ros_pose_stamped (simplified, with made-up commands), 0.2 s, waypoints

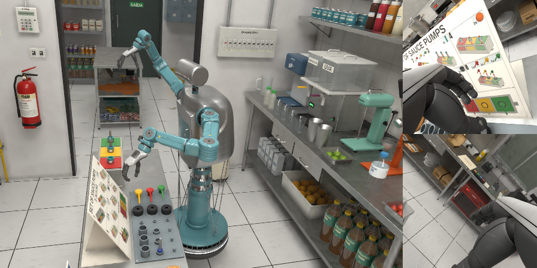R 403 -408 487, 0 0 -100, 100 0 0, 96, tips 15 -12 123, 21 106 124, 4 106 125. L 518 381 162, 2 0 -100, -88 -48 -2, 34, tips 15 -22 125, 24 -72 126, 6 -71 125. Base. Camera 731 1739 1039, -34 -84 -42, -94 34 8
right_pose: {position: {x: 0.4028, y: -0.4083, z: 0.4868}, orientation: {x: -0.707, y: -0.707, z: 0.001, w: 0.001}}
right_gripper: {position: 0.0960}
right_thumb: {thumb_x: 0.0150, thumb_y: -0.0120, thumb_z: 0.1231}
right_index: {index_x: 0.0212, index_y: 0.1056, index_z: 0.1243}
right_middle: {middle_x: 0.0040, middle_y: 0.1063, middle_z: 0.1253}
left_pose: {position: {x: 0.5176, y: 0.3808, z: 0.1620}, orientation: {x: -0.861, y: 0.509, z: -0.011, w: 0.004}}
left_gripper: {position: 0.0345}
left_thumb: {thumb_x: 0.0150, thumb_y: -0.0221, thumb_z: 0.1246}
left_index: {index_x: 0.0239, index_y: -0.0716, index_z: 0.1257}
left_middle: {middle_x: 0.0063, middle_y: -0.0714, middle_z: 0.1252}
base: {forward: 0.0000, left: 0.0000, turn_left: 0.000}

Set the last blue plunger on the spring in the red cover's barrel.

right_pose: {position: {x: 0.4029, y: -0.4084, z: 0.4867}, orientation: {x: -0.707, y: -0.707, z: 0.001, w: 0.001}}
left_pose: {position: {x: 0.5091, y: 0.4359, z: 0.1537}, orientation: {x: -0.864, y: 0.504, z: -0.011, w: 0.004}}
left_gripper: {position: 0.0347}
left_thumb: {thumb_x: 0.0147, thumb_y: -0.0218, thumb_z: 0.1246}
left_index: {index_x: 0.0238, index_y: -0.0709, index_z: 0.1257}
left_middle: {middle_x: 0.0062, middle_y: -0.0718, middle_z: 0.1252}
base: {forward: -0.0001, left: 0.0001, turn_left: 0.000}
